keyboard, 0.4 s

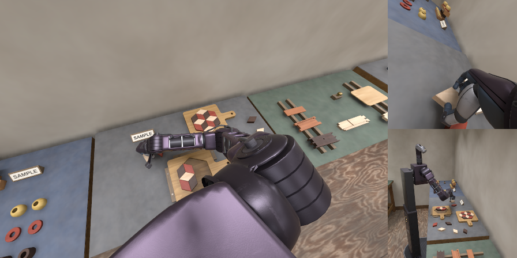R -236 655 261, -1 100 0, -93 -1 37, 21, tips 14 15 91, 14 61 92, 5 37 56, -8 34 50, -17 34 45. Base. Head -40 57. Camera 704, 0 84 54, 100 0 0

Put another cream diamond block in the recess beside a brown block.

> d64 r12 s36 k1 q24 x15 middle 0 1 -2 ring 0 1 -1 little 0 1 -1
